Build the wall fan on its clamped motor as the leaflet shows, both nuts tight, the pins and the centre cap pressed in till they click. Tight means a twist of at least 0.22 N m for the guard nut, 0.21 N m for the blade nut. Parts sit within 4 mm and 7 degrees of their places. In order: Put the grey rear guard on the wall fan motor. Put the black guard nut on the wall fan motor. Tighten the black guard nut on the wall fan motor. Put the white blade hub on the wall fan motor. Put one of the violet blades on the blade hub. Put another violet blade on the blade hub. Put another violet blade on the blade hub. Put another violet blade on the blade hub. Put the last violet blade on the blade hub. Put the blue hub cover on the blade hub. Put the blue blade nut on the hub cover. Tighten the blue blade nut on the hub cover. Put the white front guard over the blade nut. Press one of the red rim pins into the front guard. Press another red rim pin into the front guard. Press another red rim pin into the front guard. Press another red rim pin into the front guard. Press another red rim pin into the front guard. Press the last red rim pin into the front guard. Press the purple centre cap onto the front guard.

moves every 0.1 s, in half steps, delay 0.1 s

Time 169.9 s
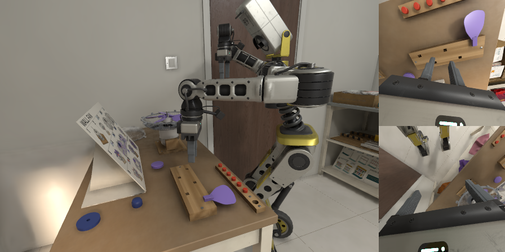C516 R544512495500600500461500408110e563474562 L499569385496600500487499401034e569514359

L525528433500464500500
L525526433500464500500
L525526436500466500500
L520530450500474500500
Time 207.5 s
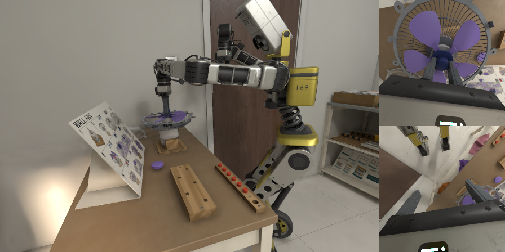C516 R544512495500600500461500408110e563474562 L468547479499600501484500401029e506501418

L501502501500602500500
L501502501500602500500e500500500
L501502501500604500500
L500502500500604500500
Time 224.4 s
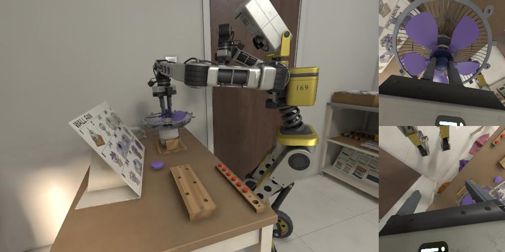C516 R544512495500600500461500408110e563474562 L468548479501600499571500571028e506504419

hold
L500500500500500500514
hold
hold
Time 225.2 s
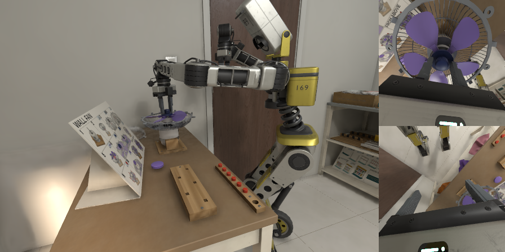C516 R544512495500600500461500408110e563474562 L468548479501600499560500580042e506504419

L500500500500398500500
L500500500500394500500e500494500
L500500500500394500500
L500500500500394500500
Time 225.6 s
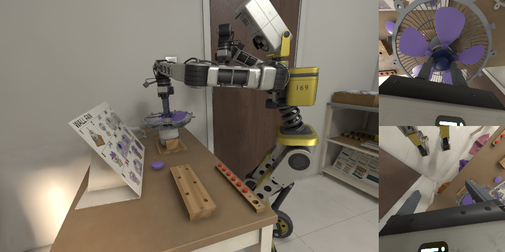C516 R544512495500600500461500408110e563474562 L468548479501600500494500600042e506504419

L500500500500394500500
L500500500500394500500e500492500
L500500500500396500500
L500500500500396500500
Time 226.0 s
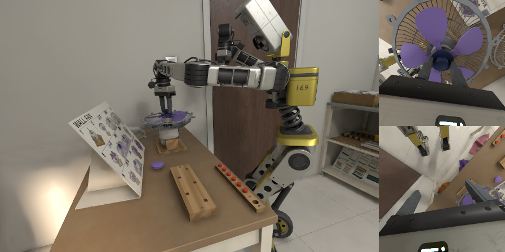C516 R544512495500600500461500408110e563474562 L468548479500600501423500564042e506503418

L500500500500394500500
L500500500500394500500e500494500
L500500500500394500500
L500500500500394500500
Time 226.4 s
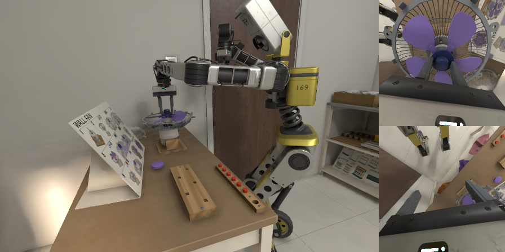C516 R544512495500600500461500408110e563474562 L468548479500600501401500489042e506503418

L500500500501394499500
L500500500501394499500e501492499
L500500500500394500500
L500498500500394500500
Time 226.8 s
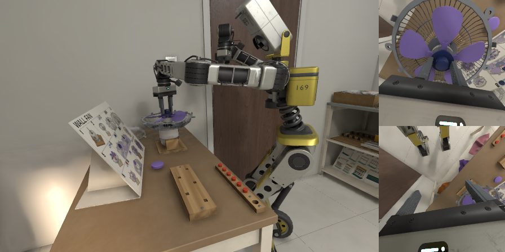C516 R544512495500600500461500408110e563474562 L468548479499600501448500414042e506502418

L500500500500394500500
L500502500500394500500e501496499
L500500500500396500500
L500500500501396499500
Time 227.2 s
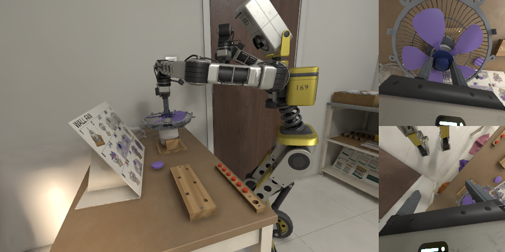C516 R544512495500600500461500408110e563474562 L468548479499600500517500401042e506502418

L500500500501394499500e500494503
L501500499500394500500
L500498500500394500500
L500500500500394500500
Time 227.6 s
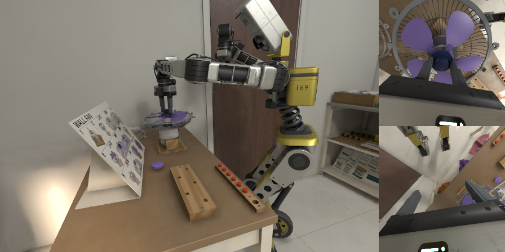C516 R544512495500600500461500408110e563474562 L468548479499600499583500444042e506501418

L500500500500394500500e500490503
L500500500500402500500
L500500500500440500500
L500502500500480500500
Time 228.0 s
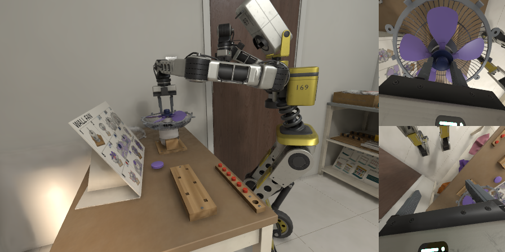C516 R544512495500600500461500408110e563474562 L468548479500600499599500515042e506499419

L500500500
L500500500500500500460
L500500500500500500460
L500500500500500500471
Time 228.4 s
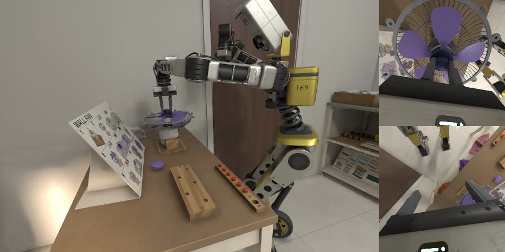C516 R544512495500600500461500408110e563474562 L468548479500600499598500519029e506500419

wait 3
L500500500500546500500
L500500500500590500500
L500500500500604500500
L500500500500606500500e500498500
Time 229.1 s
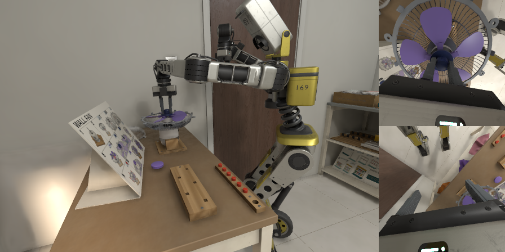C516 R544512495500600500461500408110e563474562 L468548479500600499599500485029e506501418

L500500500500606500500
L500500500500606500500
L500500500500606500500
L500500500500606500500e500500500
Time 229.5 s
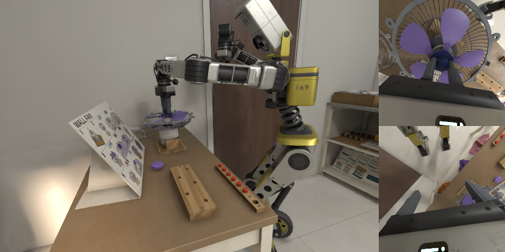C516 R544512495500600500461500408110e563474562 L468548479499600500557500418029e506501418

L500500500500606500500
L500500500500606500500
L500500500500606500500
L500500500500606500500e501502496
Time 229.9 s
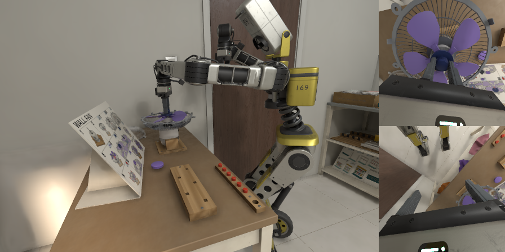C516 R544512495500600500461500408110e563474562 L468548479499600500480500402029e506502418

L500500500500606500500
L500500500500606500500
L500500500500606500500e500502500
L500500500500606500500
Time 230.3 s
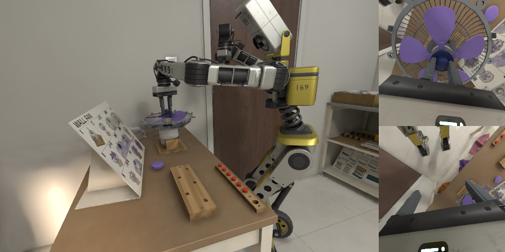C516 R544512495500600500461500408110e563474562 L468548479500600501415500448029e506503418

L500500500500606500500
L500500500500606500500e501498499
L500500500500606500500
L500500500500606500500
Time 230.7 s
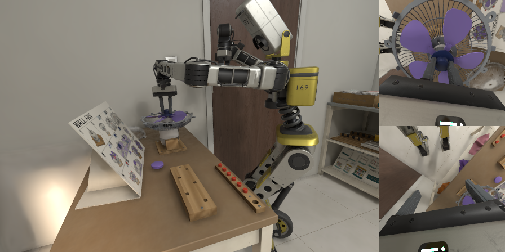C516 R544512495500600500461500408110e563474562 L468548479500600501403500526029e506503418

L500500500500606500500
L500500500500606500500e500502500
L500500500500606500500
L501500501500606500500
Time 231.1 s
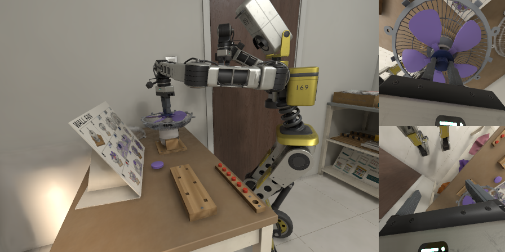C516 R544512495500600500461500408110e563474562 L468548479500600500452500588029e506504418

L501500501500606500500e499498504
L500500500500606500500
L500500500500606500500
L500500500500598500500
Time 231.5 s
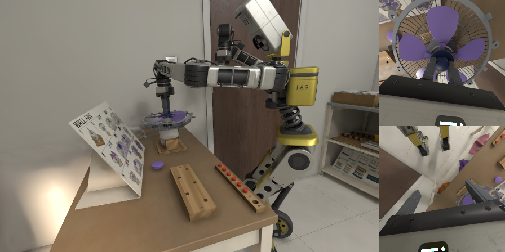C516 R544512495500600500461500408110e563474562 L468548479501600500531500595029e506504419

L500500500500560500500
L500500500500520500500
hold
hold
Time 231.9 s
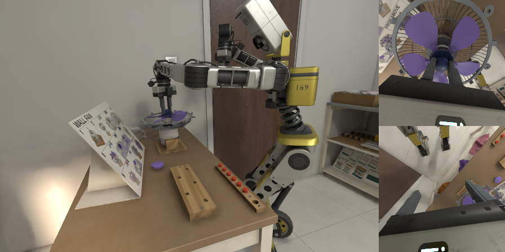C516 R544512495500600500461500408110e563474562 L468548479500600500571500571029e506505419

L500500500500500500513
hold
hold
hold
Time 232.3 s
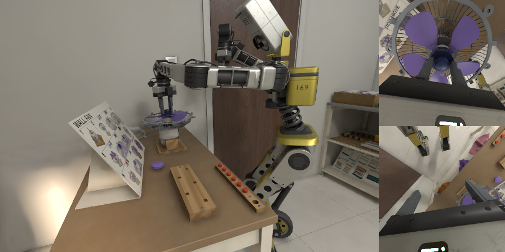C516 R544512495500600500461500408110e563474562 L468548479501600500571500571042e506505419

L500500500500476500500e501492499
L500500500500432500500
L500500500500404500500
L500500500500396500500
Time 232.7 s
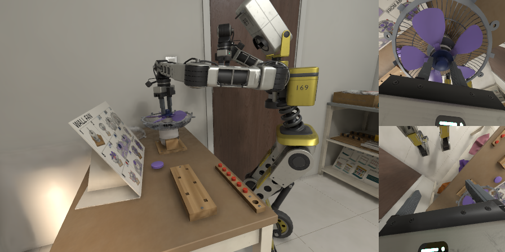C516 R544512495500600500461500408110e563474562 L468548479501600500543500590042e506504419

L500500500500394500500e500492500
L500500500500394500500
L500498500500394500500
L500500500500394500500
